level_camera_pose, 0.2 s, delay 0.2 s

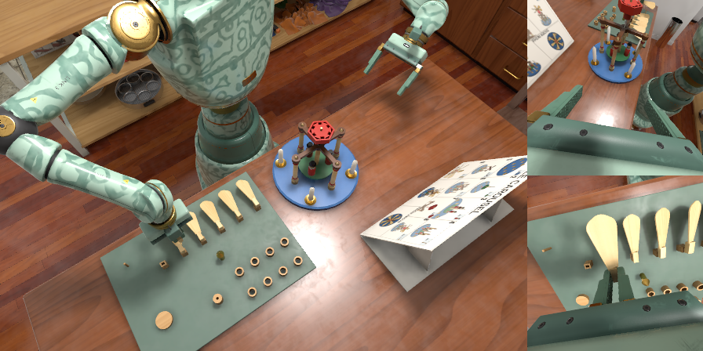R -271 893 310, 1 100 -2, 81 0 59, 11. L 314 820 753, -56 63 -54, -69 0 72, 110. Base. Camera 1765, -4 88 48, 100 5 0
R432723328501600498581500559011 L579705438444563446431500572110 B500500500

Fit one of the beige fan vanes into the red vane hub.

R455712344501600499573500569000
